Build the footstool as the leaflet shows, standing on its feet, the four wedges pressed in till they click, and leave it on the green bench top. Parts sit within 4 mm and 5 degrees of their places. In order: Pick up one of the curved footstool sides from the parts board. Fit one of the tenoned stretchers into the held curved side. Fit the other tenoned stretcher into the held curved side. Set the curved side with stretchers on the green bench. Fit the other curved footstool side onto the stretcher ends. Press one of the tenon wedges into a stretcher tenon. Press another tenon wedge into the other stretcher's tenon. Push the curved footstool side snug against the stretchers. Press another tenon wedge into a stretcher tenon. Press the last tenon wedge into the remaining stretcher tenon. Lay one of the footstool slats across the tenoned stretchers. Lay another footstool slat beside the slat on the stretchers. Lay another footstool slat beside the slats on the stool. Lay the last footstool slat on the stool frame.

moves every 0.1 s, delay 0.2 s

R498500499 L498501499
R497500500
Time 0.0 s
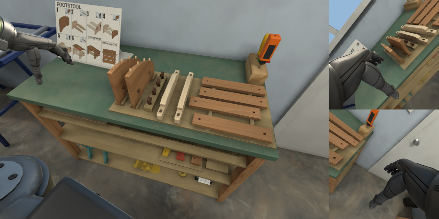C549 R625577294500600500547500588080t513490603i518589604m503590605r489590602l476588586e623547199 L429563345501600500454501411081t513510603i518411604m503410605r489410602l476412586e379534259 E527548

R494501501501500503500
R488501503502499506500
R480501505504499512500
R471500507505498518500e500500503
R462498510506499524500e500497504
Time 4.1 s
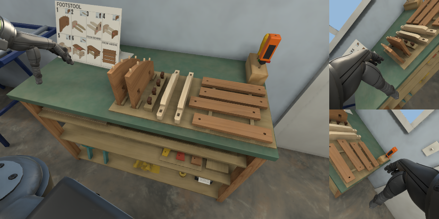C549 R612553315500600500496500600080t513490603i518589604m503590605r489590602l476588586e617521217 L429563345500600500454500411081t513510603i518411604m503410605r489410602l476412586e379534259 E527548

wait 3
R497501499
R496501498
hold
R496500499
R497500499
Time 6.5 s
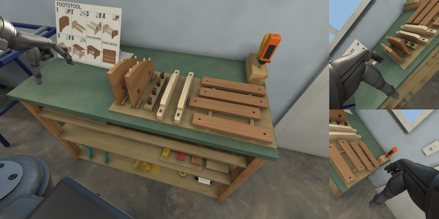C549 R611553315500600500496500600080t513490603i518589604m503590605r490588602l476588586e617520217 L429563345500600500454500411081t513511603i520411604m506411605r492467556l482468551e379534259 E527548

Rr502469455l505458464
Rr501491470l503480464
Rr500499487l500497478
hold
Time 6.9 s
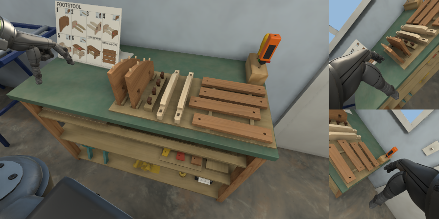C549 R611553315500600500496500600080t513490603i520589604m505590605r491534563l482533564e617520217 L429563345500600500453500411081t513511603i520411604m506411605r492467556l482468550e379534259 E527548

Rl500501497 B500501501
Rr500500499 B502506504
B506515509
B510526516
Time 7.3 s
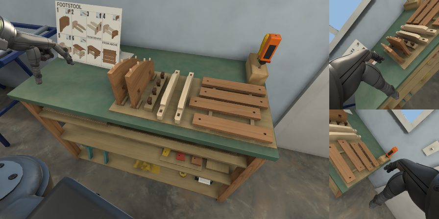C548 R611554315500600500496500600080t513489603i520589604m505590605r491534556l482533551e617520217 L429563345500600500453500411081t513511603i520411604m506411605r492467556l482468550e379534259 E527548

B513535523
L495504502 B516544528
B519551532
B521556535
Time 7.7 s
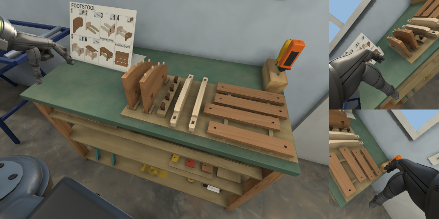C548 R611554315500600500496500600080t513489603i520589604m505590605r491534556l482533550e618520215 L428563345500600500454500411081t513511603i520411604m506411605r492467556l482468550e381534259 E527548

B521559538
B522561539
B522562539
B521560538
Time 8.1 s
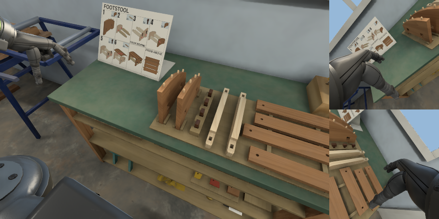C549 R611554315500600500496500600080t513489603i520589604m505590605r491534556l482533550e619520213 L429563345500600500454500411081t513511603i520411604m506411605r492467556l482468550e382534258 E527548

B520556536
B519553531
B516545527
B512535523
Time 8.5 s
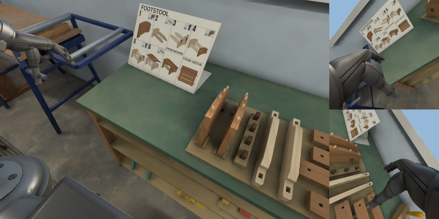C550 R612554312500600498496502600080t513489603i520589604m506590605r491534556l482533550e621521206 L430564342501600499453499411081t513511603i520411604m506410605r492467556l482468550e383534251 E527548

B509526518
B506516511
B503506504
hold
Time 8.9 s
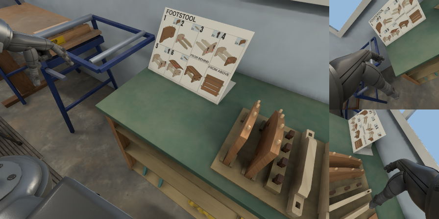C549 R612553311500600500496500600080t513489603i520589604m506590605r491534556l482533550e621522208 L430563341501600500454500411081t513511603i520411604m506411605r492467556l482468550e382534252 E527548

hold
hold
hold
hold
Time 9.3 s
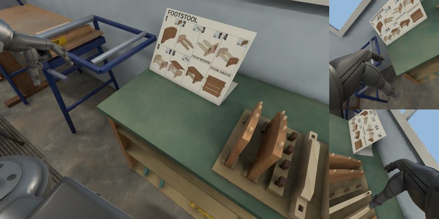C549 R612553311500600500496500600080t513489603i520589604m506590605r491534556l482533550e619521211 L430563341500600500454500411081t513511603i520411604m506411605r492467556l482468550e380534253 E527548

hold
hold
R499501498 L499501498 E498500
E481502
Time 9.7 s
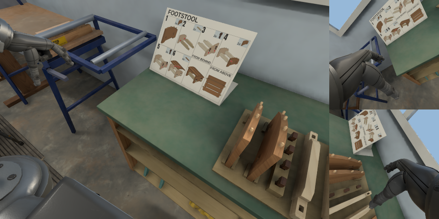C549 R612553311500600500496500600080t513489603i520589604m506590605r491534556l482533550e619521211 L430563341501600500454500411081t513511603i520411604m506411605r492467556l482468550e380534253 E527548

E452504
E421506
E402508
R499500497 E403508
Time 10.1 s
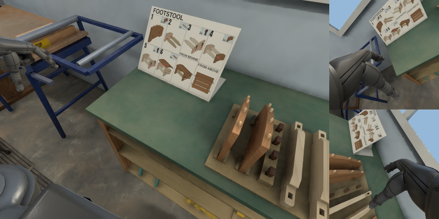C550 R602553324500600500485500599080t513489603i520589604m506590605r491534556l482533550e621521225 L418563333500600500464500407081t513511603i520411604m506411605r492467556l482468550e379534239 E521549

E426506
hold
hold
hold
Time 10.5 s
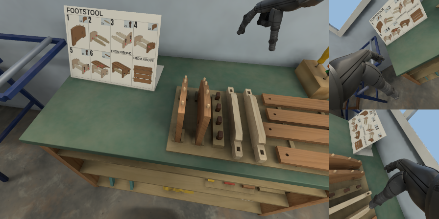C552 R560553355500600500449500586080t513489603i520589604m506590605r491534556l482533550e615521270 L386563294500600500502500400081t513511603i520411604m506411605r492467556l482468550e385533192 E499550

hold
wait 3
R501501497502498502500t500505501i500492501m500495500 L507507501501504500500t500495501i500508501m500505500
R503502497504496503500t500510501i500487501m500489500 L516513506503508501500t500490501i500513501m500511500
R506503497507493506500t500511501i500486501m500488500 L529519513505514502500t500489501i500513500m500512500
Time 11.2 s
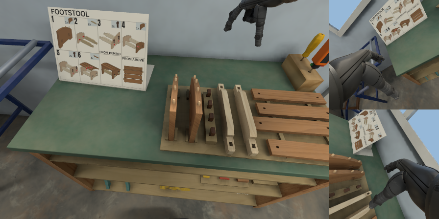C552 R555553357500600500446500584080t513489603i520589604m506590605r491534556l482533550e613521274 L384562289500600500505500400081t513511603i520411604m506411605r492467556l482468550e387533188 E496551

R509504497509491508500t500512500i500490500m500488500 L538523518508518502500t500489500i500504500m500511500
R510505496511490510500t500505500i500496500m500495500 L544523522510520503500t500495500i500503500m500505500
R510505496511489510500t500505500i500497500m500495500 L547521524511521503500t500499500m500501500
R510505496511489510500t500506500 L549518525512522503500t500490500i500508500m500505499r500499499l500499499
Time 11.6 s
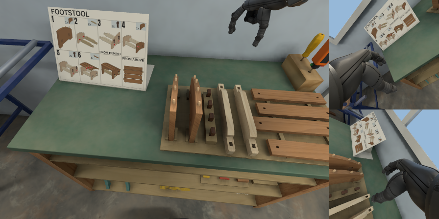C552 R557553357495600506440492580060t513502605i520573606m505576605r491534556l482533550e617525272 L392568294499600505493505400062t513498605i520425605m505423605r492467556l482468550e385535190 E496551

R509505496511489510500t501521498i500491499m500491498r500500498l500500498 L549516525512522504500t500498500i500501500m500502500r500499500
R508504497510491509500t500503500i500499500m500498500r501500500l500500499 L550514526512522504500t500489500i500505500m500506500r500500499
R506503497508493507500t500496500i500502500 L552512527512522505500t500503500i500497500m500499501r500500501
R504502497505495504500m500503501r500500501l501500501 L554509528511522505500m500498500l500500501
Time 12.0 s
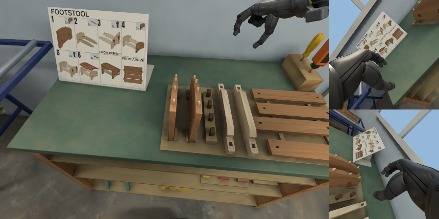C552 R560555357482597517433475570044t513512604i520569605m505570605r491534555l482533550e622533267 L408574303498598518469516406050t513491605i520430605m505428605r492466555l482467550e381537197 E496551

L555507528510522506500
R500500498 L557505528509522506500
L558504529507522507500
L560501529505523507500
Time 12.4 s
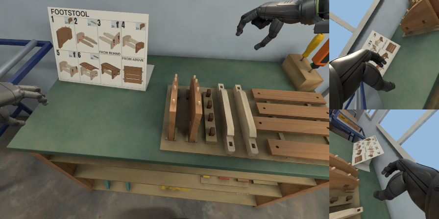C552 R561555357475594523430466563049t513509604i520570605m505570605r492534556l482533550e624537264 L425577313498595530445524420054t513493605i520427605m505427605r492466556l482467550e375542213 E496551

L561500529503523508500e513539603
L563498528501523508500
L563496527499523508500
L564495525497523508500
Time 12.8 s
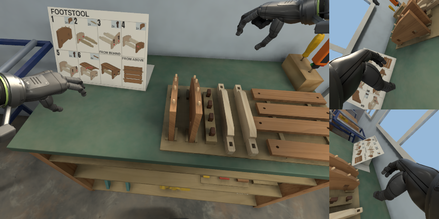C552 R561555357475594523430466563049t513508604i520570605m505571605r492534556l482533550e624537264 L445578323499594535425522438055t513494605i520427605m505427605r492466556l482467550e374553239 E496551

L565495524496523507500
L566496522495523506500
L566497521495523506500
L566499519495523505500e564499564
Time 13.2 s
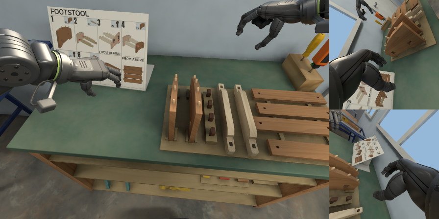C552 R561555356475594523430466563049t513508604i520570605m505571605r492534556l482533550e624537264 L466576332499594533410513459055t513494605i520427605m505427605r492466556l482467550e384559268 E496551

L567501518495523505500e568497557
L567505516497523504500e570499549
L566508515498523503500e569496541
L557510512500520502500e560493531
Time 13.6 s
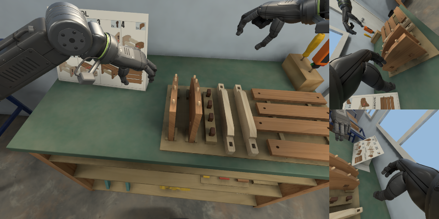C552 R561555356475594523430466563049t513508604i520570605m505571605r492534556l482533550e624537264 L488576339500596527401504484055t513494605i520427605m505427605r492466556l482467550e403558289 E496551

L544509508501515501500e549495522
L526506504502509500500e532498513
Le519502507
hold
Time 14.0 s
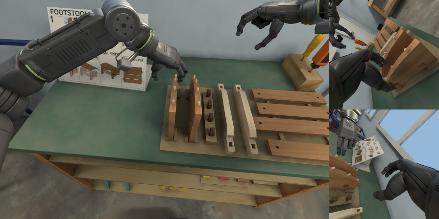C552 R561555356475594523430466563049t513508604i520570605m505571605r492534556l482533550e624537264 L508579343502597524400500508055t513494605i520427605m505427605r492466556l482467550e421555299 E496551

hold
L500500498500500500500
hold
hold
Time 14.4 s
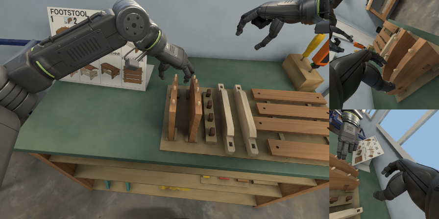C552 R561555356475594523430466563049t513508604i520570605m505571605r492534556l482533550e624537264 L511579344503597526401500511055t513494605i520427605m505427605r492466556l482467550e424555300 E496551

L500511497t500495500i500505500m500505500
L501521497
L502529496i500505500m500505500
L502531496t500496500i500505500m500505500
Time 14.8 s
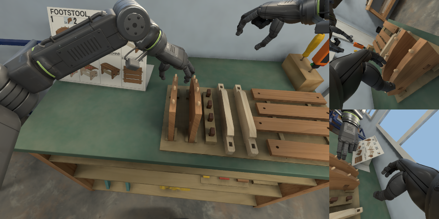C552 R561555356475594523430466563049t513508604i520570605m505571605r492534556l482533550e624537264 L511580344503597525401500511053t513493605i520428605m505428605r492466556l482467550e424555300 E496551

L501528496t500496500i500505500m500505500
L500523497t500496500i500505500m500505500
L499517498t500496500i500505500m500505500
L499512498t500496500i500505500m500505500
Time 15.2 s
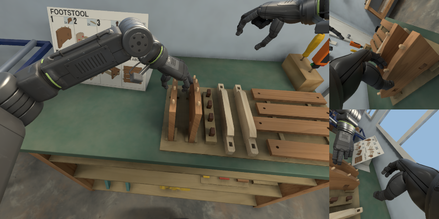C552 R561555356475594523430466563049t513508604i520570605m505571605r492534556l482533550e624537264 L512589344503597525401500511040t513488605i520435605m505435605r492466556l482467550e424560300 E496551

Lt500496500i500505500m500505500
Lt500495500i500505500m500505500
Lt500495500i500505500m500505500
Lt500495500i500505500m500505500
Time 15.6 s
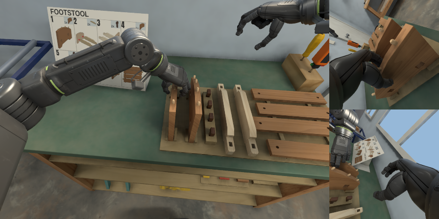C552 R561555356475594523430466563049t513508604i520570605m505571605r492534556l482533550e624537264 L512594344503597525401500511030t513483605i520441605m505441605r492466556l482467550e424563299 E496551

Lt500495500i500505500m500505500
Lt500495500i500506500m500505500
Lt499494500i500506500m500505500
Lt500496499i500502499m500501499
